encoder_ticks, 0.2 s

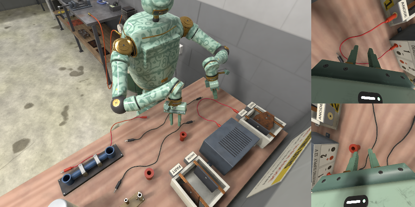R joints 59 37 -57 115 99 -141 -11, 483 -209 116, 35 -18 -92, -80 -56 -19, 30. L joints 68 28 -68 112 97 -135 -14, 482 128 118, 37 12 -92, 69 -70 19, 30. Torso joints 400. Base. Camera 798 -599 842, -51 41 -76, 62 78 0
2722,2469,1405,3355,3169,442,1926,30,2817,2371,1276,3318,3153,511,1892,30,400,0,0,2048

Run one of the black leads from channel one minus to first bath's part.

2777,2553,1333,3384,3261,433,2059,30,2874,2350,1190,3322,3246,460,2089,30,400,0,0,2048
